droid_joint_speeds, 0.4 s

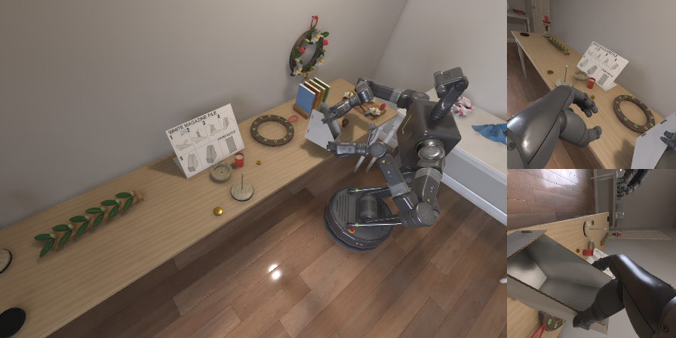R joints 82 33 -65 121 44 -80 -2, 503 -51 1060, 65 -26 -71, 37 93 1, 94, tips 15 -8 124, 23 103 125, 6 100 126, -10 42 56, -22 42 51. L joints 59 75 -35 130 64 -62 101, 470 232 1116, 37 -70 -62, -88 -47 0, 24, tips 15 -27 124, 24 -66 126, 7 -67 126, -10 -40 66, -21 -39 59. Torso joints 271. Base. Camera 670 1165 1961, 13 -61 -78, -96 -26 4

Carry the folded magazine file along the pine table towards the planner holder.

[-0.16, -0.06, -0.16, -0.03, -0.44, -0.27, 0.42, 0.17, -0.003, -0.002, 0.000, 0.000, 0.000, 0.000, 0.000, 0.000, 0.000, 0.000, 0.000, 0.000, 0.000, 0.000, 0.000, 0.00, 0.00, 0.00, 0.00, 0.00, 0.00, 0.00, 0.74, 0.000, 0.000, 0.000, 0.000, 0.000, 0.000, 0.000, 0.000, 0.000, 0.000, 0.000, 0.000, 0.000, 0.000, 0.000, 0.000, 0.000, 0.000, 0.000]
